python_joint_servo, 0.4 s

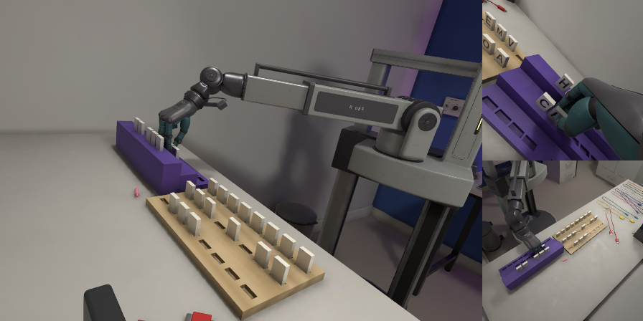R joints 53 90 167 30 -60 -52, 563 -533 908, 7 -5 -100, 98 -17 8, 5, tips 15 38 121, 24 59 122, 6 56 123, -8 29 65, -17 31 56. Torso joints 596. Base. Camera 1192 92 1200, -81 -49 -33, -56 81 17
arm.servo_j([0.929, 1.575, 0.167, 0.526, -1.048, -0.912])
arm.gripper.move(0.005)
arm.move_thumb(0.015, 0.038, 0.121)
arm.move_index(0.024, 0.059, 0.122)
arm.move_middle(0.006, 0.056, 0.123)
arm.move_ring(-0.008, 0.029, 0.065)
arm.move_little(-0.017, 0.031, 0.056)
torso.move(0.596)
base.move(0.000, 0.000, 0.000)

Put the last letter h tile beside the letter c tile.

arm.servo_j([0.954, 1.547, 0.151, 0.656, -0.968, -1.011])
arm.gripper.move(0.006)
arm.move_thumb(0.015, 0.037, 0.121)
arm.move_index(0.023, 0.061, 0.122)
arm.move_middle(0.006, 0.058, 0.123)
arm.move_ring(-0.009, 0.029, 0.065)
arm.move_little(-0.016, 0.031, 0.057)
